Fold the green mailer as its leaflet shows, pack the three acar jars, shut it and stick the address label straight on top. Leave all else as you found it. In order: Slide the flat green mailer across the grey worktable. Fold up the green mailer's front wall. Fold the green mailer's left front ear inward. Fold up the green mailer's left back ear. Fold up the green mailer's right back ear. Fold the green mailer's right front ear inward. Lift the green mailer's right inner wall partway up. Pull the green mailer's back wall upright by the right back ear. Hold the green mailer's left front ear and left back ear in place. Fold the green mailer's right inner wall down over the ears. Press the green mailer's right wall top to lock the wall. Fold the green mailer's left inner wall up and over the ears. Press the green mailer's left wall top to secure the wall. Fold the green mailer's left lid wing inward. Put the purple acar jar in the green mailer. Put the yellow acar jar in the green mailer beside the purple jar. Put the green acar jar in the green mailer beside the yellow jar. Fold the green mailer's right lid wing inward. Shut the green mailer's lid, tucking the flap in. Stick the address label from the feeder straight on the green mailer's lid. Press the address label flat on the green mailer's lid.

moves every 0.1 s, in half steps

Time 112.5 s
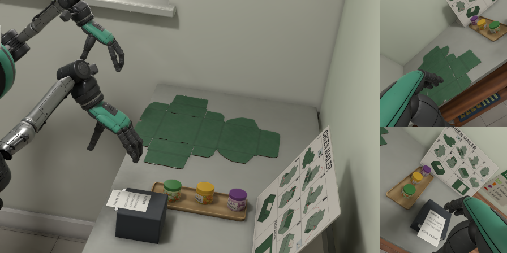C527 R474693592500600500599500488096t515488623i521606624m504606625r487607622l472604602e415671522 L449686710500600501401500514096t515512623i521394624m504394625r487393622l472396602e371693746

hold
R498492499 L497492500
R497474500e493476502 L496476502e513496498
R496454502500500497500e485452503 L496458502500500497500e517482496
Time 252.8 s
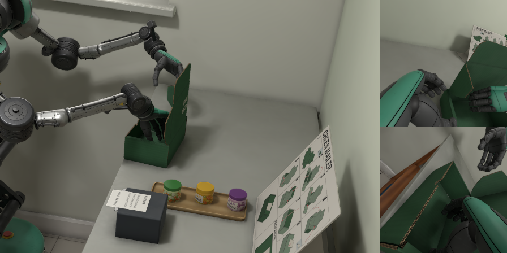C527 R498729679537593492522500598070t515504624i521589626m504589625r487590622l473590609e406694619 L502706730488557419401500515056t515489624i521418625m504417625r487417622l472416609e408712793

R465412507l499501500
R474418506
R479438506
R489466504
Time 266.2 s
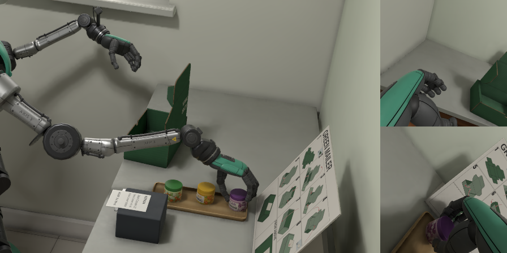C527 R558732615524595482597476507041t516521624i521576625m504579625r488572622l473574609e439701610 L466705760530557424407500464056t515488624i521418625m504417625r487417622l472416609e353716776

Rt501514497i500491499m500494499
R500494500t500512498i500493499m500495499
R498464499t500511498m500496499
R498430499t500510498i499494499
R500420497
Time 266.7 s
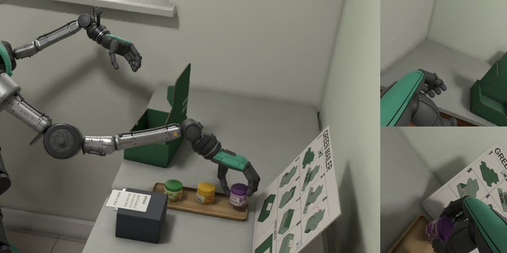C527 R558726615524595482597476507041t515521624i521575625m504579625r488572622l473574609e440699609 L466705760529557424407500464056t515488624i521418625m504417625r487417622l472416609e353716776

R493432499t500510498
R456454505i500495499
R417472511
R395484516
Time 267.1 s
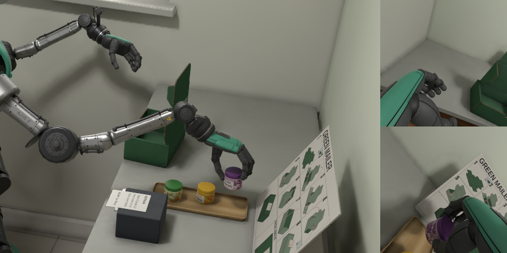C527 R549715616525595482597476507041t515521624i521575625m504578625r488572622l473574609e436702603 L466705760529557423407500464056t515488624i521418625m504417625r487417622l472416609e353716776

R391482515t500511498
R391484518i500494500
R391484518t500512498
R392484516m501496499
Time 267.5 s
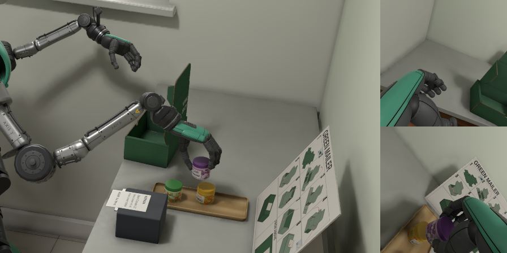C527 R527712620526595482597475507041t515521624i521575626m504578625r488572622l473574609e424711593 L466705760529557423407500464056t515488624i521418625m504417625r487417622l472416609e353716776

R392484516t500511498i499494499
R392484516t500509498i499495499
R392484516m500497499
R395484516t500508498i499496499
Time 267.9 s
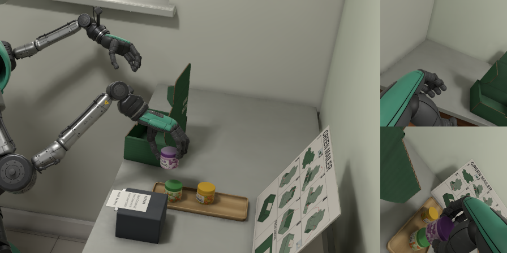C527 R505709624526595482597475508042t515520624i521575625m504578625r488572622l473574609e413716587 L466705760529557423407500464056t515488624i521418625m504417625r487417622l472416609e353716776

R401484515t500510498i500495499
R415486514t501512498i500494499m501496500
R430490514t501515497i500492499m501495500
R446494517t501516497
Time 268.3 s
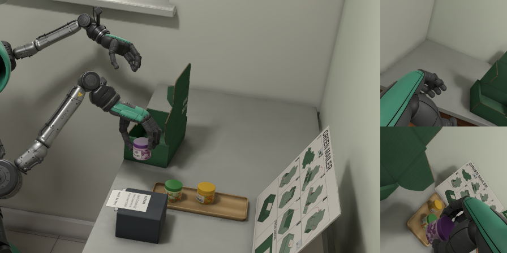C527 R487706627525595482597476508041t515521624i521575625m504578625r488572622l473574609e405718585 L466705760529557423407500464056t515488624i521418625m504417625r487417622l472416609e353716776

R461494522m500495499r500499500l500499500
R475496529t501514498
R488498539t501511498i499492499
R502500559t501510498i499494499m500496499
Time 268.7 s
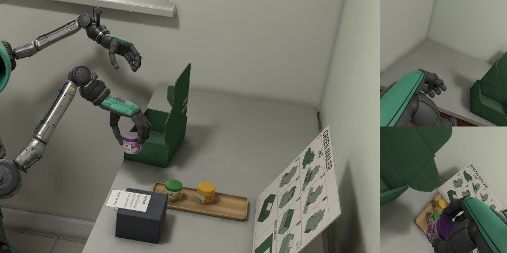C527 R481705633525595482597476508040t515521624i521575625m504578625r488571622l473573609e407719587 L466705760530557424407500464056t515488624i521418625m504417625r487417622l472416609e353716776

R515502578t500508498m500497499
R525504594t500507499i500495500
R528506603t500507499i500496500m500498500
R530506607t500508499
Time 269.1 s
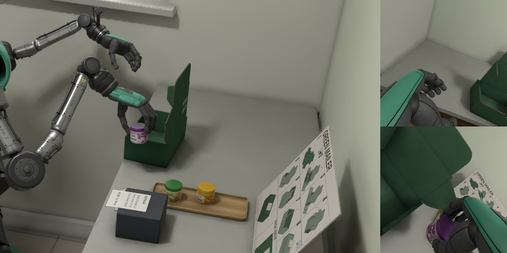C527 R486706651524595481597477507041t515520624i521575626m504577625r488571622l473573609e419718598 L466705760530557424407500464056t515488624i521418625m504417625r487417622l472416609e353716776

R530506607
R530504607t500507499
R529504605t501506499
R530506604t501505499i500497499
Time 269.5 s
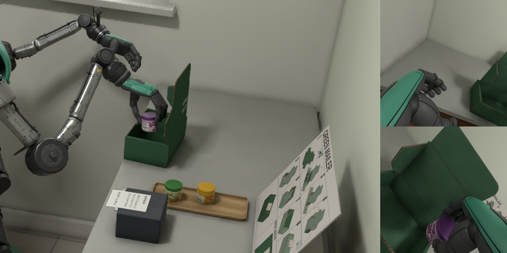C527 R492708673524595481597477507041t515521624i521575626m504578626r488571622l473573609e429716617 L466705760530557424407500464056t515488624i521418625m504417625r487417622l472416609e353716776

R530506604t500504499m500499499
R530506604
R528506600t500508499i499496500m500498500
R524506586t501512498i499494500m500497500
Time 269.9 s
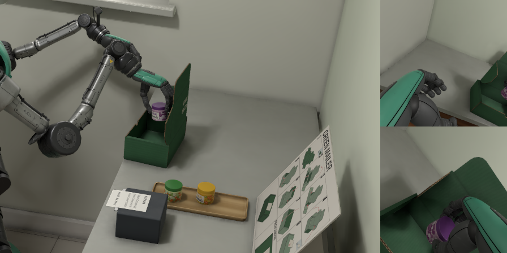C527 R499709694524595481597477507041t515520624i521575625m504577625r488571622l473573609e433712635 L466705760530557424407500464056t515488624i521418625m504417625r487417622l472416609e353716776

R520504569t501514497i500493499
R510502540t501512498m500496499
Rt500510498i500494499r500499500l499499500
Rt500508499m500497499
